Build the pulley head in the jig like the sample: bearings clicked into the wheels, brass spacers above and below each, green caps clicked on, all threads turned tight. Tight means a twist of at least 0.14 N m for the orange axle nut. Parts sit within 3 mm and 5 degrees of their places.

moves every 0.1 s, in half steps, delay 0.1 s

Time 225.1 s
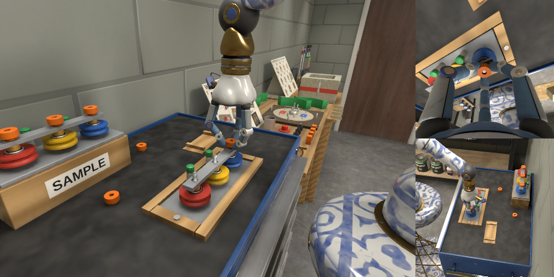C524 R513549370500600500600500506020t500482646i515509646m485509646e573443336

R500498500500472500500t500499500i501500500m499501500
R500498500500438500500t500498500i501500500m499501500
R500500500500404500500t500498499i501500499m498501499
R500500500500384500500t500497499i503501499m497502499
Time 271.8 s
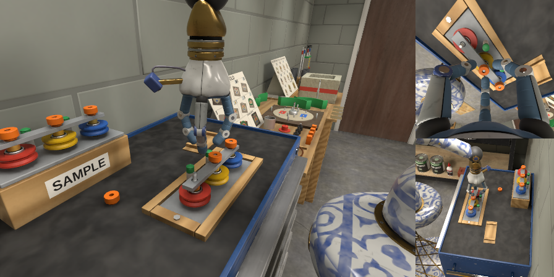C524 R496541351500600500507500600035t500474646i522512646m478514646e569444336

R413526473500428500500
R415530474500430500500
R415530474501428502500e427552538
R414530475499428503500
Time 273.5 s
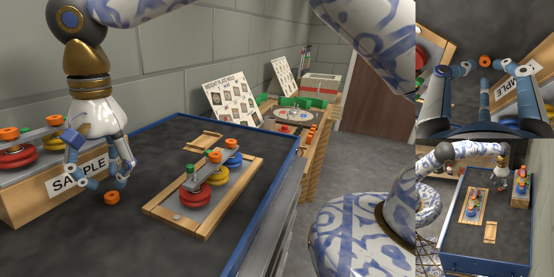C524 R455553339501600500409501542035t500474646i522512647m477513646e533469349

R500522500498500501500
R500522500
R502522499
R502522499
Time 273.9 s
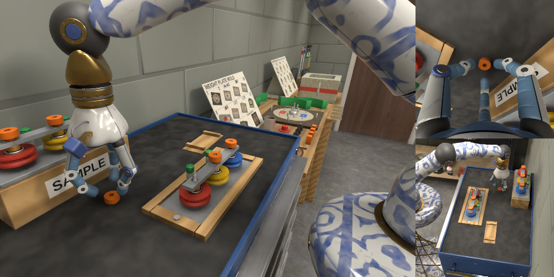C524 R455557339501600500409501542039t500472646i524513647m477514646e532471350

R500520500
R500518500
R500512500
R500508500
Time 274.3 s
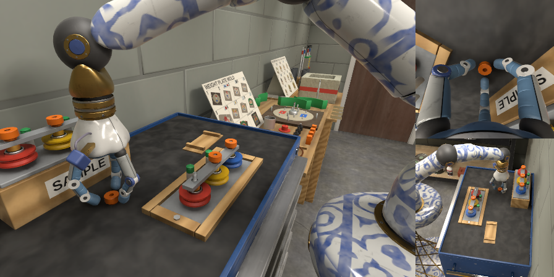C524 R455562339501600500409501542039t500472646i524513647m477514646e531472350

hold
hold
hold
Rt500502500i497499500m502499500
Rt500505500i496498500m504498500
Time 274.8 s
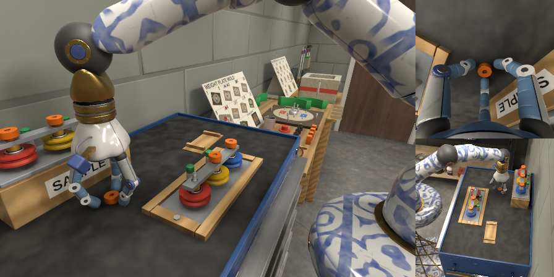C524 R455563339501600500409501542039t500472646i524513647m477514646e531472351

Ri496498500
Rt500505500i496498500m504498500
Rt500505500i496498500m504498500
Ri496498500m504498500
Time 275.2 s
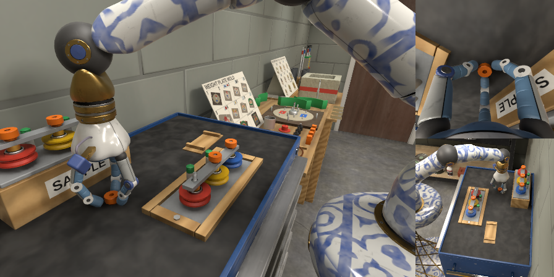C524 R455563339501600500409501542028t500478646i519511647m481511646e531472351

Rt500505500i496497500m504497500
Rt500505500i495497500m504497500
Rt500502499i496498498m503498498
Rt500503498i495497497m505497497
R500498500
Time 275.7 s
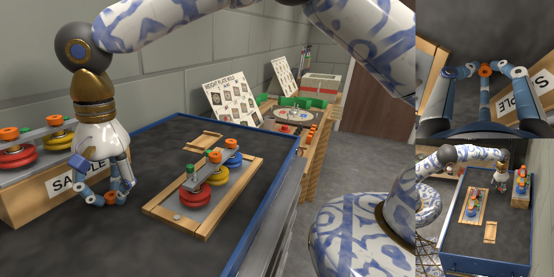C524 R455563339501600500409501542022t500481647i517510648m483510647e531472351

R502490499500496500500m504498498
R506482500501488502500
R513478500501470502500
R521476499500448500500e522488518
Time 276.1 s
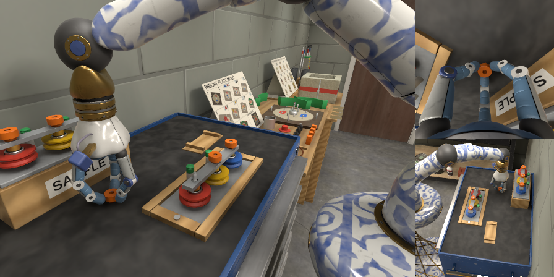C524 R456561339500600500408500539022t500481647i517510646m483510646e532471351

R530476500499426498500e526488524
R536478499500412500500e531484525
R540478500500404500500e533484526
R540480498500404500500e533488526
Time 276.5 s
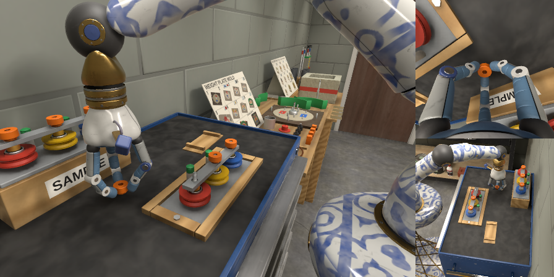C524 R461557339500600500400500491022t500481647i517510646m483510646e537468355

R538482499500404500500e531490527
R540482498500404500500e531490527
R540480498499404498500e531492527
R538482499499404498500e531496527
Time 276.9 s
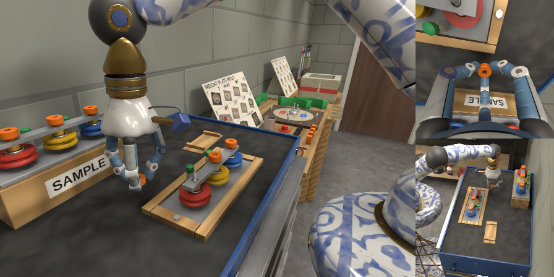C524 R470553338500600500430500429022t500481647i517510646m483510646e544465360

R538482499500402500500e532498529
R540482500500404500500e533500530
R540480498500404500500e531504531
R540480498500404500500e528506530
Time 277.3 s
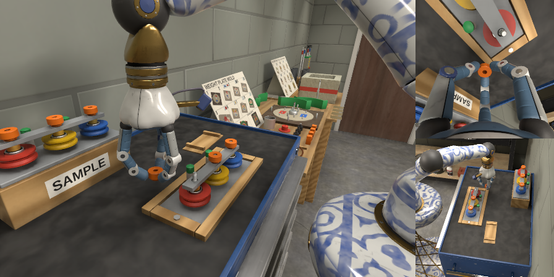C524 R478549338500600500492500400022t500481647i517510646m483510646e551464366

R538482499502404499500e528510530
R540482498501402497500e527514533
R540482498499404498500e526518535
R538482499499406498500
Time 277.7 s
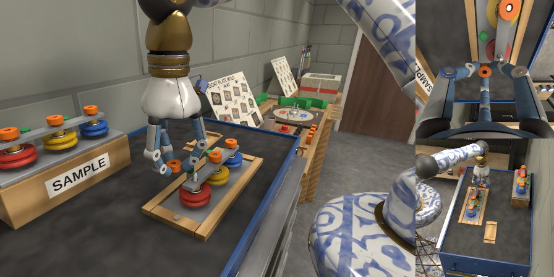C524 R486545337501600501558500418022t500481647i517510646m483510646e558466372

R532488499500420500500
R525496499500438500500
R517502500499458498500
R511506500499474498500
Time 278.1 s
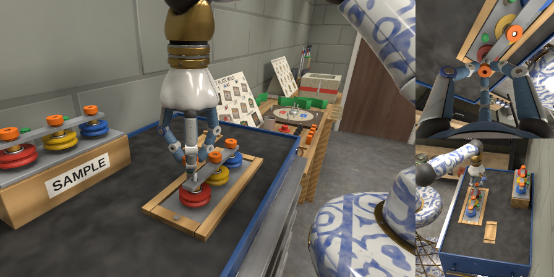C524 R493542337500600500593500463022t500481647i517510646m483510646e562469379

R504508499
R502506499500496500500
R500504500
hold
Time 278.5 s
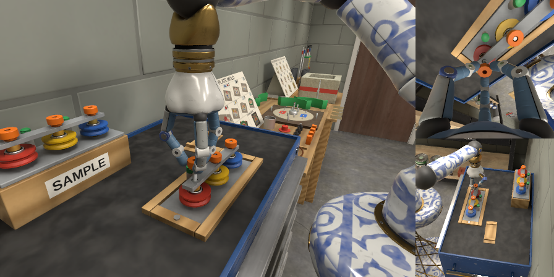C524 R494544337501600500597499475022t500481647i517510646m483510646e562471380

hold
hold
R500502500
R500504500
R500508500
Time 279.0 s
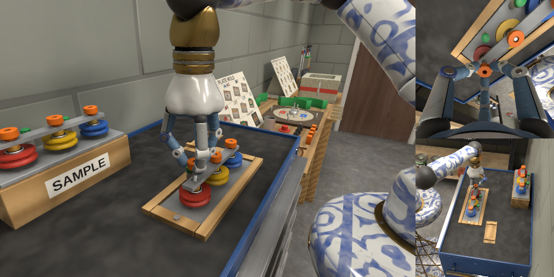C524 R494544337501600500597499475022t500481647i517510646m483510646e562471380

R500510500t500504498i497497498
R500510500
R500510500
R500510500
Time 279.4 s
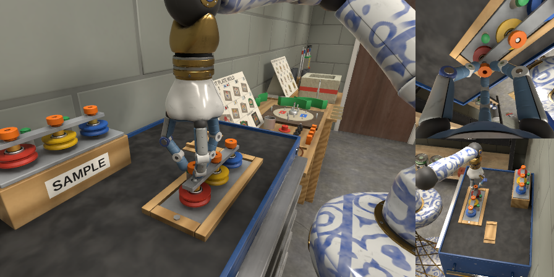C524 R494546337501600500597499475022t500481646i517509646m484510646e562472380

R500510500m503497499
hold
R502504499
hold
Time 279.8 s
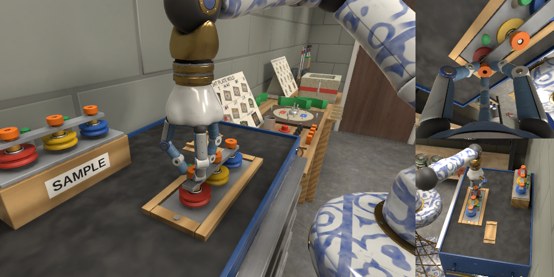C524 R494548337501600500597499475022t500481646i517509646m483510646e561472381

hold
hold
R500500500500518500500t500507498i492496497m507495497
R500500500500544500500t500509496i490495495m509494495e503486490
R500500500500578500500
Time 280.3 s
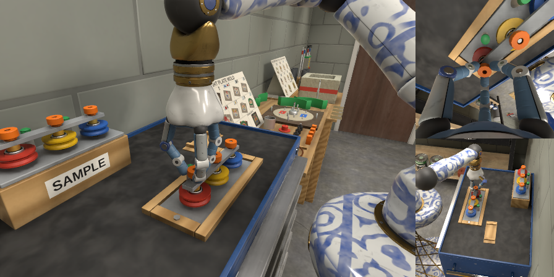C524 R494548337501600500596499471022t500481646i517509646m484510646e562472380

R500500500500606500500
R502498499500620500500
R502498499500624500500e511454451
R502500499500624500500
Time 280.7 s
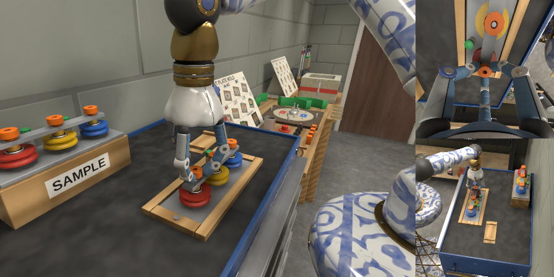C524 R494548337501600500555500417021t500482646i516509646m484509646e564464373

R502498499500624500500
R502498499500624500500
R500498500500624500500e504468447
R500498500500622500500
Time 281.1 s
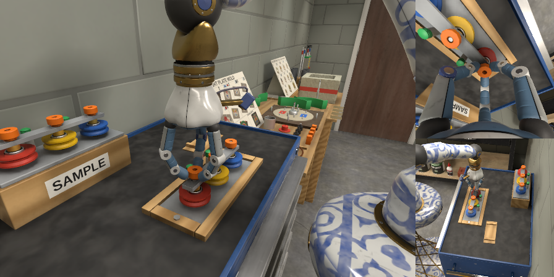C524 R494548337500600500469501405021t500482646i516509646m484510646e565455362

R502498499498622501500
R502498499498624501500
R500498500499624498500
R500498500499622498500e497486465
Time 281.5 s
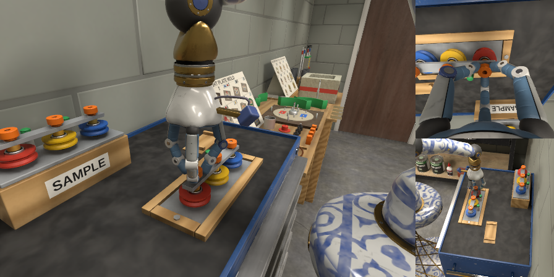C524 R494548337500600500407500464021t500482646i516510646m484510646e566449351

R502498499500624500500
R502498499500624500500
R500498500500622500500
R500498500500622500500i491494496m509492495
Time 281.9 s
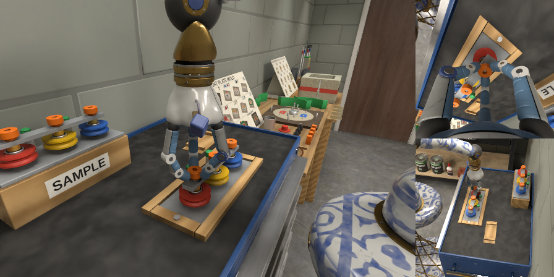C524 R494548337500600500413501550021t500482646i516510646m484510646e565446343

R500498500500624500500e499496481
R500498500500624500500
R500498500500624500500
R500498500500622500500
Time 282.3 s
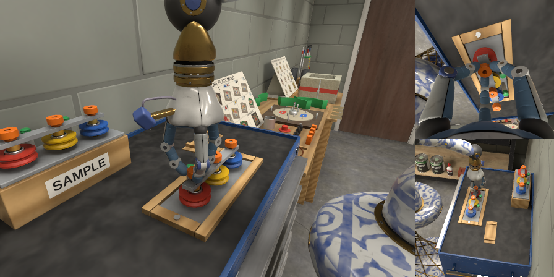C524 R494548337500600500484501599021t500482646i516509646m484510646e565445338

R500498500500616500500
R500498500500574500500
R500498500500528500500
hold
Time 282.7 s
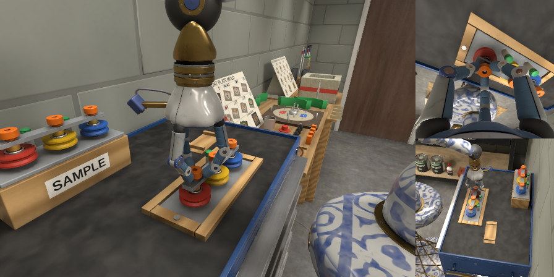C524 R494548337500600500555500583021t500482646i516509646m484510646e565445335

hold
R500498500502494499500t500506498i493496497m507494497
R500498500500488500500t500502499i498499499m502498499
R500498500500482500500t500499500i501500500m500501500
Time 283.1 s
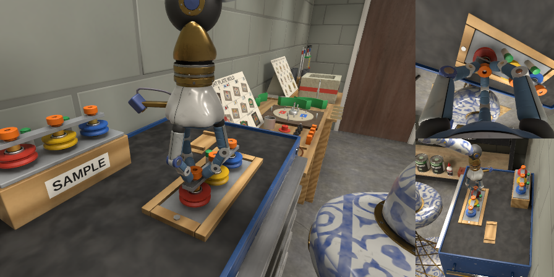C524 R494548337500600500556500583021t500482646i516509646m484510646e565445335

R502498499500472500500t500499500i501500500m499501500
R502500499500438500500t500498500i502500500m499501500e501502515
R500500500500404500500t500498500i502500500m498501500
R500500500500388500500t500497500i502500500
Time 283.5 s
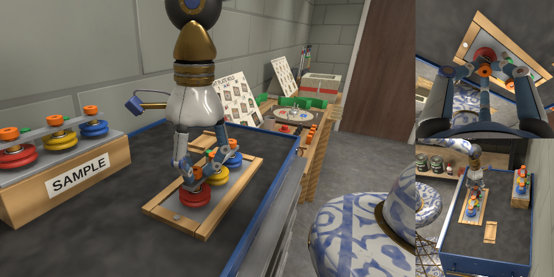C524 R494548337500600500533500594025t500480646i518511647m482510646e565445336

R500500500500384500500
R500500500500384500500i502501500m498501500
R500500500500382500500t500499500e501506525
R500500500500382500500t500499500i501501500
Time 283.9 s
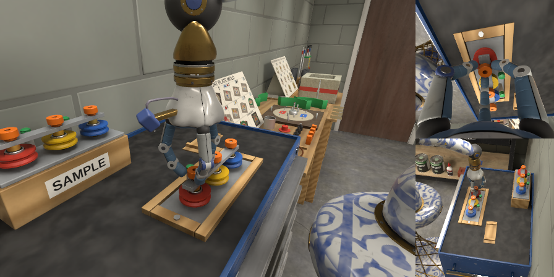C524 R494548337500600500454500589030t500477646i520511647m481511646e565446339

R500498500500384500500
R500498500500386500500m499500500
R500500500500386500500e503512535
R500500500500382500500
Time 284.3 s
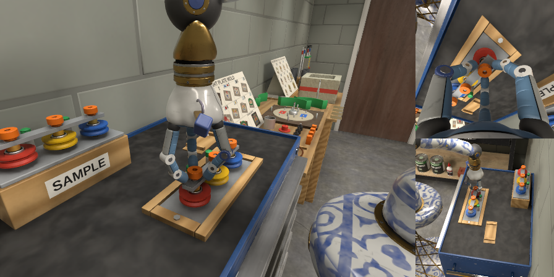C524 R494548337500600500403500525032t500476646i521512647m479512646e565447345

R500500500500382500500
R500500500500384500500
R502500499500384500500e498524552
R500500500500384500500
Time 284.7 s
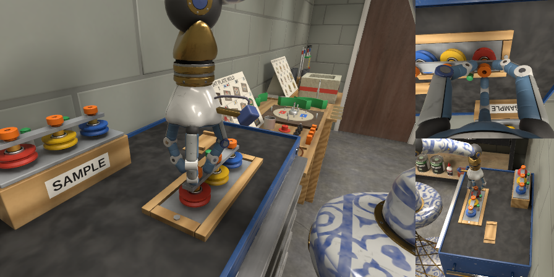C524 R494548337500600500417500444032t500476646i521512647m479512646e566450353

R501500502500384500500
R500500500500384500500
R500500500500382500500
R500500500500382500500e491544555
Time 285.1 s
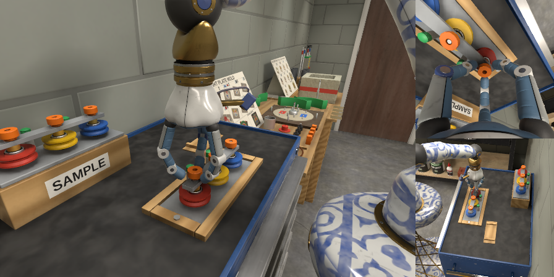C524 R494548337501600500486500401032t500476646i521512647m479512646e565456364

R500500500500384500500
R500500500500386500500
R500500500500384500500
R500500500501384502500e486550544
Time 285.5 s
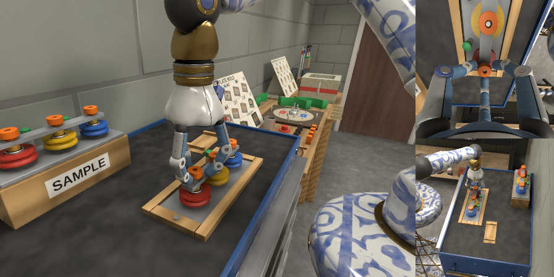C524 R494548337501600500565499424032t500476646i521512647m479512646e563465374

R500500500501384502500
R502500499500384500500
R502500499500392500500
R500500500500430500500
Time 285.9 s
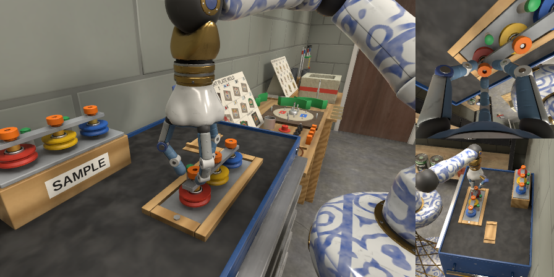C524 R494548337501600500600499497032t500476646i521512647m479512646e561475383

hold
hold
hold
R500500500500506500500t500502500i498499500m502499500
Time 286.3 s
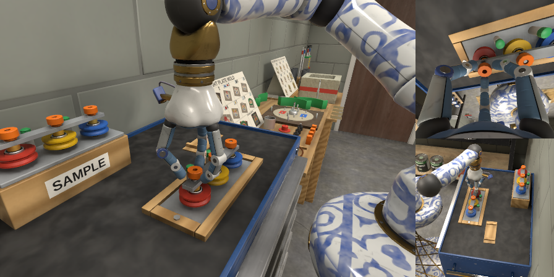C524 R494548337501600500596499528032t500476646i521512647m479512646e560479385

R500500500500512500500t500504500i496498500m504498500
R500500500500518500500t500504500i496498500m504498500
R500500500500528500500t500504500i496497500m504498500e502494495
R500500500500564500500t500504500i495497500m504498500
